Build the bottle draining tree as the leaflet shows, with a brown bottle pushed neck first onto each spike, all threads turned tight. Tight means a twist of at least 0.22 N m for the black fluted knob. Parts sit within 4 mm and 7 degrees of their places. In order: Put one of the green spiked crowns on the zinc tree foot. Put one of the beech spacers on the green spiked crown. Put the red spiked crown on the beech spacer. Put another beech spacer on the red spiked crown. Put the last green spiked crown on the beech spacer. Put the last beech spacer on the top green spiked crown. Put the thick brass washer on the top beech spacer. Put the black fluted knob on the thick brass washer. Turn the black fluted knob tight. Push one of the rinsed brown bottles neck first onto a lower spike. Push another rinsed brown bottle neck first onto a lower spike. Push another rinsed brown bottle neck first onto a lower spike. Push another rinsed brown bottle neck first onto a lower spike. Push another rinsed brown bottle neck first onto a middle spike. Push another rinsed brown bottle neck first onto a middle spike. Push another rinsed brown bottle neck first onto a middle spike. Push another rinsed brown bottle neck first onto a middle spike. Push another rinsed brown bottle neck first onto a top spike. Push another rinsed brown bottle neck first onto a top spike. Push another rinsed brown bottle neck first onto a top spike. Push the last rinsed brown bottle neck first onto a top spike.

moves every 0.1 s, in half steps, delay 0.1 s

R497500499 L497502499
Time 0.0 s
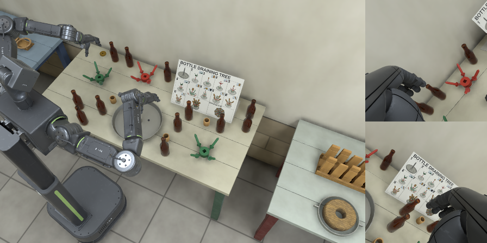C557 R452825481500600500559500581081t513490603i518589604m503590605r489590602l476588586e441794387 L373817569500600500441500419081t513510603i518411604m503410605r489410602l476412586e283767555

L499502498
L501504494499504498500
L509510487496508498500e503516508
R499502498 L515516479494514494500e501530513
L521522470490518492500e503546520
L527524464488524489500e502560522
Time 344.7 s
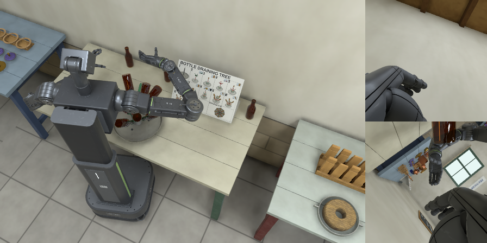C557 R445840588474494596405519476079t512493604i518584606m504585606r489586603l477583588e507841484 L371858590598491518516588455081t513511603i518414605m503411606r489410602l476412586e280875525

L383610524429462466500
L382612511431464470500
L380614497434466473500
L381612483437468475500
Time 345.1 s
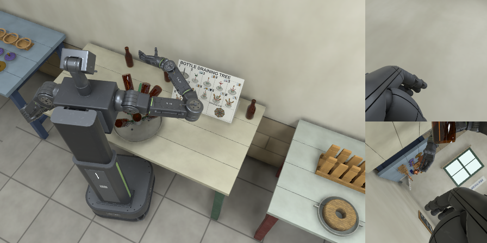C557 R445840588474493596405519476079t512493604i518584606m504585606r489586603l477583588e507841484 L351875595590486542542559431081t513511603i518414605m503411606r489410602l476412586e278880508

L380608471438470477500
L382604458438472480500
L384596447440472483500
L395586441447476486500
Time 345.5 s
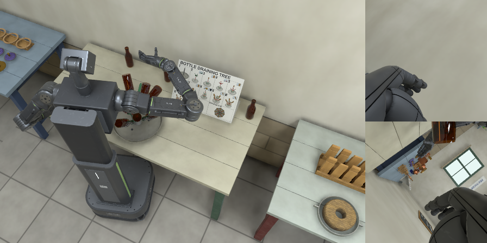C557 R445840588474493596405519476079t512493604i518584606m504585606r489586603l477583588e507841484 L332892591580493559559527424081t513511603i518414605m503411606r489410602l476412586e275877492

L410574443453478489500
L433556453464484492500
L453540466475488494500
L473524479486492497500
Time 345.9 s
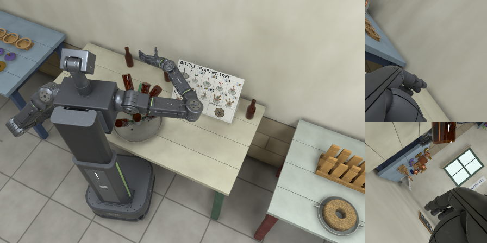C557 R445840588474493596405519476079t512493604i518584606m504585606r489586603l477583588e507841484 L317903583573505568568505427081t513511603i518414605m503411606r489410602l476412586e271871480

hold
hold
hold
hold
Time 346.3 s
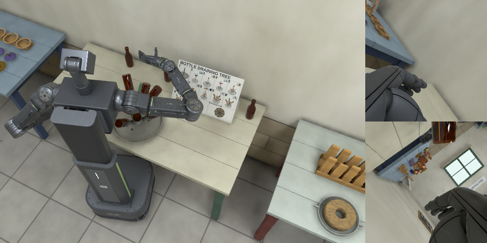C557 R445840588474493596405519476079t512493604i518584606m504585606r489586603l477583588e507841484 L315905582571507570570501429081t513511603i518414605m503411606r489410602l476412586e271869477

hold
hold
L500504500
hold
hold
L500502500
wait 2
L500502500 B498498500
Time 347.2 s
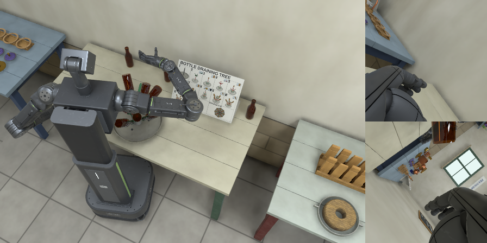C557 R445840588474493596405519476079t512493604i518584606m504585606r489586603l477583588e507841484 L315906582571507570570501429081t513511603i518413605m503411606r489410602l476412586e271870477

B491492500
B481483500
L503498493500500500500 B471475500
B464468501
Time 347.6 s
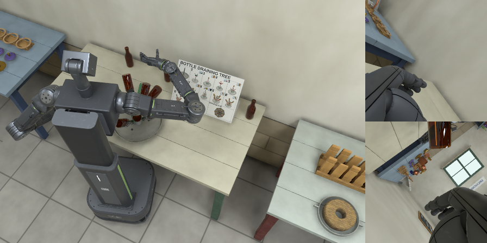C557 R448840583474494596405519476079t512493604i518584606m504585606r489586603l477583588e510841480 L319906576571507570570500429081t513511603i518413605m503411606r489410602l476412586e274870473

B458463501
B454459500
B453458500
R501500497 B454459501
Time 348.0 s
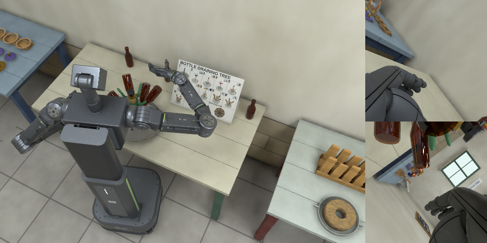C557 R462840562474494596405519476079t512493604i518584606m504585606r489586603l477583588e523841460 L333906555571507570570500429081t513511603i518413605m503411606r489410602l476412586e287869453

B457462501
B462467500
B469473500
B478481500
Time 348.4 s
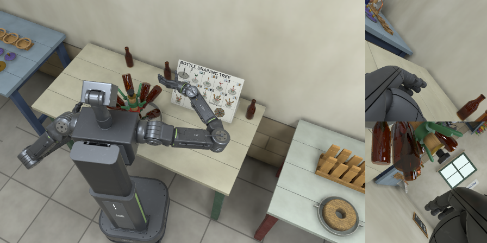C557 R476840541474493596405519476079t512493604i518584606m504585606r489586603l477583588e537841440 L346905535571507570570501429081t513511603i518413605m503411606r489410602l476412586e301870432

B489490500
hold
hold
hold
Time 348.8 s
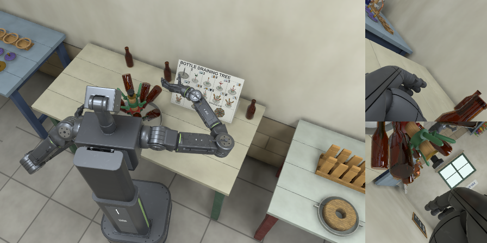C557 R479840537474493596405519476079t512493604i518584606m504585606r489586603l477583588e541841433 L349905530571507570570501429081t513511603i518413605m503411606r489410602l476412586e306870426

hold
hold
hold
hold
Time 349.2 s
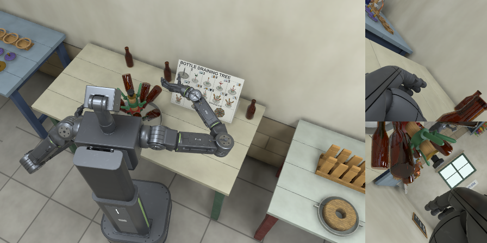C557 R479840537474493596405519476079t512493604i518584606m504585606r489586603l477583588e541841433 L349905530571507570570501429081t513511603i518413605m503411606r489410602l476412586e305869426

L501526502502500499500
L503548501
L506560501
L504556500
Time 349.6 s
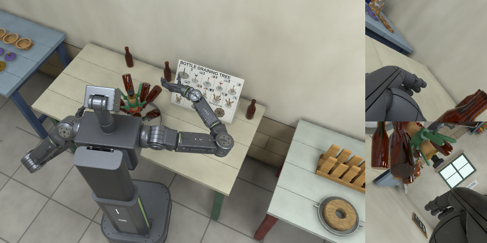C557 R479840537474493596405519476079t512493604i518584606m504585606r489586603l477583588e541841433 L349910531571506570570501429081t513511603i518412605m503411606r489410602l476412586e306871427

L503538501497500499500
hold
L500510500
hold
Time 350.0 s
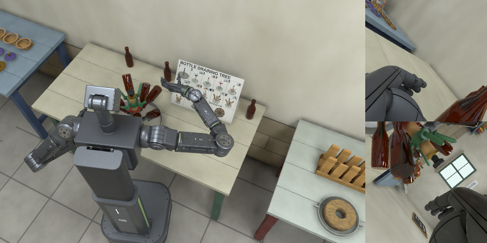C557 R479840537474494596405519476079t512493604i518584606m504585606r489586603l477583588e541841433 L349915531571506570570500429081t513511603i518412605m503411606r489410602l476412586e308874429

hold
hold
L518504517t500493502i500505501m500505500r500506500l500504502
L538506538i500505501m500510500l501508504
L556506555i500504500r500506500
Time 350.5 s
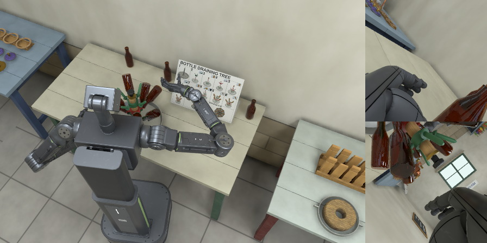C557 R478840537474493596405519476079t512493604i518584606m504585606r489586603l477583588e541841433 L351916532571507570570500429081t513508604i518416606m503413606r489413602l476414587e309874430

L563508562i500499499m500504500r500506500l500504502
L557506557i500497498m500502499
L549506547t500501500
L534504531t500495501i500497499m500503499
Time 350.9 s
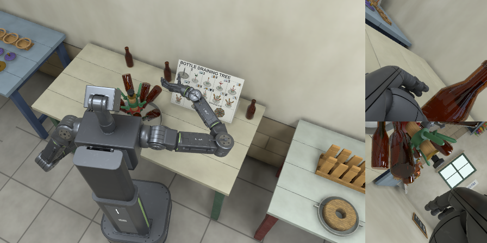C557 R479840537474494596405519476079t512493604i518584606m504585606r489586603l477583588e541841433 L360917542571506570570500429070t513504605i518421607m503420605r489420602l477420590e317883434

L519504519t500501499i500494498m500501500
L508502509t500497499i500496498
Lt500499499i500497498
Li500498498m500499500
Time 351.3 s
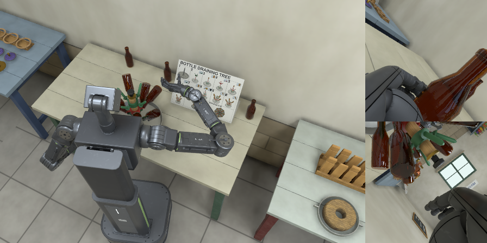C557 R479840537474494596405519476079t512493604i518584606m504585606r489586603l477583588e541841433 L364917545571507570570500429068t513502605i517420607m503422605r489420602l476420590e321886437

Lt500499500i500497498
hold
Lt500495501i500494499m500501501
L500502500t500498500m500503500r500503500l500507502
Lt500493500i500500498m500508500r500509500l500514502
L503502501t500491500i500508499m500512500r500513500l500517502
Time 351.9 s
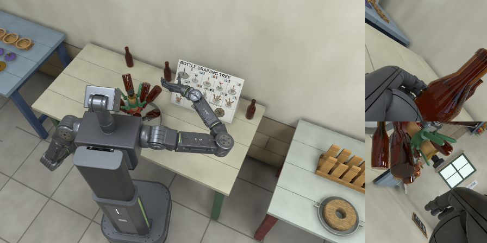C557 R479840537474493596405519476079t512493604i518584606m504585606r489586603l477583588e541841433 L364917545571507570570500429066t513498605i517417606m503422605r489420602l476421590e322887437

Lt500490499i500510499m500512500r500513500l500513500
Lt500490500i500511500m500512500r500512500l501500500
Lt500503500i500512500m500499500r500502500
Li500512500m500498500r500498500
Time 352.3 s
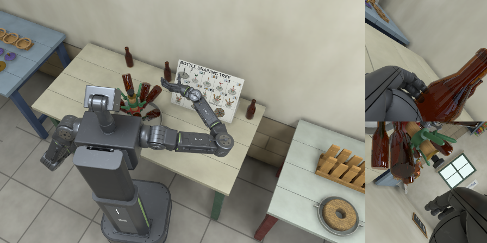C557 R479840537474493596405519476079t512493604i518584606m504585606r489586603l477583588e541841433 L364917546571507570570500429050t513493605i517427605m503433606r489434602l476435592e322887437

Lt500498500i500505500m500502499r501500500l500499500
Lt501482498i500503499m500507498r501502500
Lt502468494i500509498m500511498r500504500l500501500
Lt503462490i500515497m500511497r500505499
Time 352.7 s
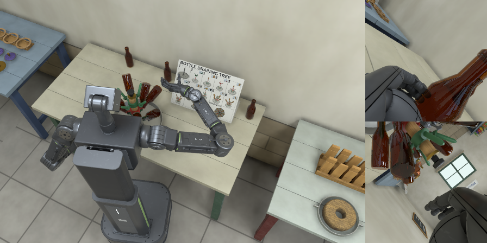C557 R479840537474493596405519476079t512493604i518584606m504585606r489586603l477583588e541841433 L364917546571507570570500429047t513493605i517434605m503434605r490433602l477432592e322887437

Lt502465491i500516497m501512497
L499500498t502464490i500519496m501516497r500506499l500502500
L499482498
L500458500501502502500
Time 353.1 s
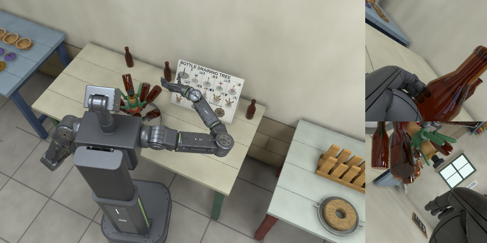C557 R479840537474493596405519476079t512493604i518584606m504585606r489586603l477583588e541841433 L364917546571507570570500429044t514490605i518434605m503434605r489433602l477433592e322887437

L503426505503504505500l500502500e502498477
L508400514508510509500e505500482
L518380529515518517500e493496507
L527366542522528524500e463482547
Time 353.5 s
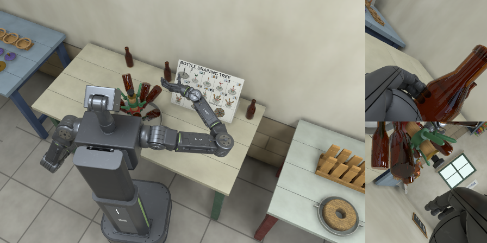C557 R479840537474493596405519476079t512493604i518584606m504585606r489586603l477583588e541841433 L365907547572508569569502427043t514491605i518435605m503435606r489434602l477435592e323887434

L536356553529534531500t501463489m500514496l500502500e430460584
L543354553534538535500e415442610
L551354551537540540500e417428620
L557356547539542544500e429420625
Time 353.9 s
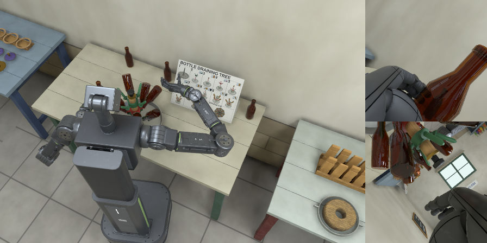C557 R479840537474493596405519476079t512493604i518584606m504585606r489586603l477583588e541841433 L371885554582511557553523419043t514491605i518435605m503435606r489434602l477436592e314882445

L568358540544542551500e448418624
L577362537548542555500e467420624
L585374530554542560500e490432620
L592386523559540564500e508444615
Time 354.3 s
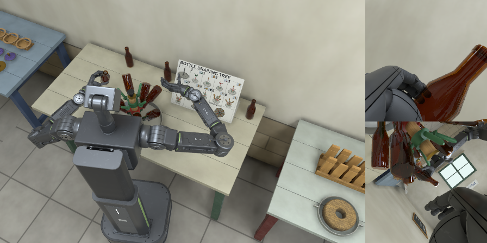C557 R478840537474494596405519476079t512493604i518584606m504585606r489586603l477583588e541841433 L382862561589523540523553418043t514491605i518435605m503435606r489434602l477436592e305869465

L596402513563538567500t500463489r501506499
L598418509564536568500
L599436504564532568500
L600450501564530568500
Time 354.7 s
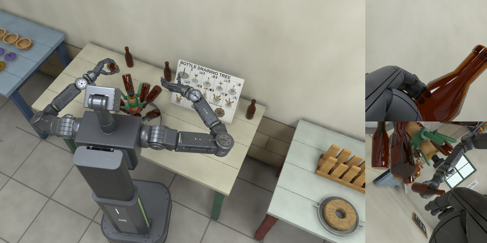C557 R479840538474494596405519476079t512493604i518584606m504585606r489586603l477583588e541841433 L398845564585543532482579441043t514491605i518435605m503435606r489435602l477436592e308862483

L598464498566528567500
L597476496567526569500
L594484495569524568500t499463489
L591490495570520570500
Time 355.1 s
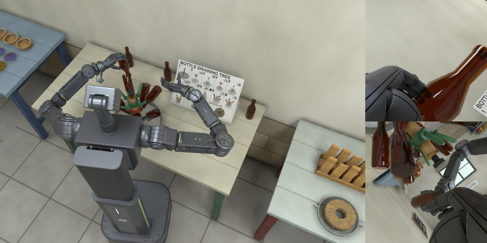C557 R479840538474494596405519476079t512493604i518584606m504585606r489586603l477583588e541841433 L414839564570560538444579477043t514491605i518435605m503435606r490435602l477436592e317858498

L585492496570518570500
L582492498568516571500
L578492501568516571500
L577492502566514572500
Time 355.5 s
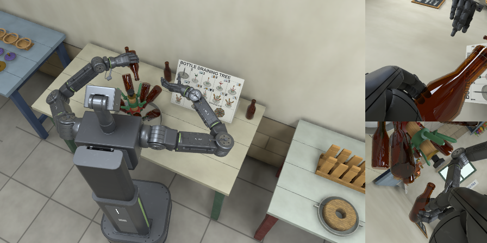C557 R479840538474494596405519476079t512493604i518584606m504585606r489586603l477583588e541841433 L428838564550566556416553512043t513491605i518435605m503435606r490435602l477436592e328850509

L574492501564512568500
L567496501558508563500
L551504494548506550500
L533514489535504537500
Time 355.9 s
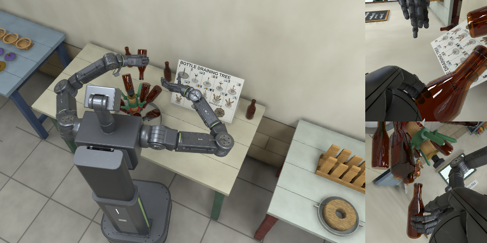C557 R479840538474494596405519476079t512493604i518584606m504585606r489586603l477583588e541841433 L439837565531558576405509531043t513491605i518435605m503435606r490435602l477436592e340840518

L514524484522502524500
L503528482
L498520485t498463489m501514495l501501500
L496512490501500502500
